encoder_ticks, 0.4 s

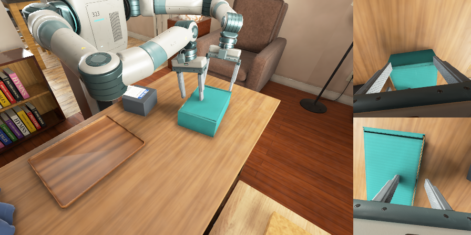R joints 83 21 -82 107 75 -96 -9, 587 -33 80, 18 1 -98, -98 -5 -18, 72. L joints 90 33 -91 93 97 -75 -27, 649 98 87, 1 -27 -96, 100 6 0, 119. Torso joints 565. Base. Camera 839 -640 522, -36 67 -66, 87 49 2
2996,2291,1113,3270,2903,960,1950,72,3076,2421,1014,3108,3155,1193,1737,119,565,0,0,2048

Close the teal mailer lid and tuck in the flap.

3038,2288,1132,3269,2951,937,1952,72,3108,2420,1023,3118,3174,1163,1747,119,564,0,0,2048
